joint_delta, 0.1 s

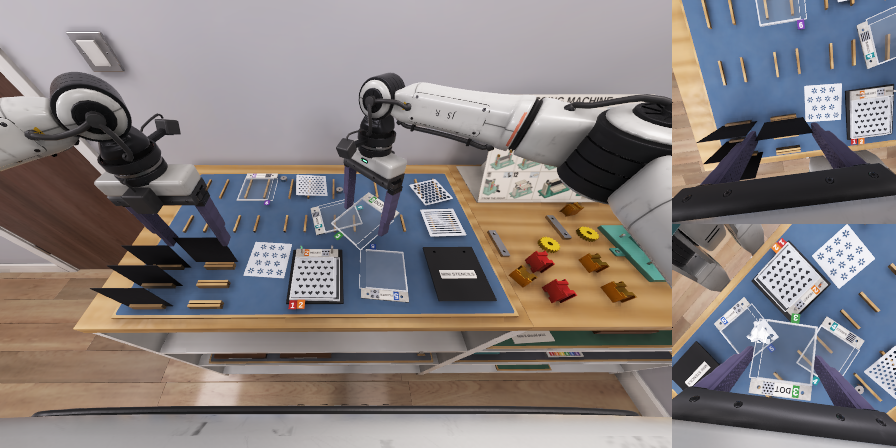R joints 91 16 -94 70 -81 91 -73, 511 -71 952, -13 2 -99, 79 61 -9, 111. L joints 91 62 -86 112 -88 94 51, 420 284 984, 0 0 -100, 0 -100 0, 99. Torso joints 392. Base. Head 0 50. Camera 147 0 1356, 64 0 -77, 0 -100 0

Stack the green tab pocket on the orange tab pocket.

R494483505481506514414496 L500500500500500500500495 B500500500 E501500
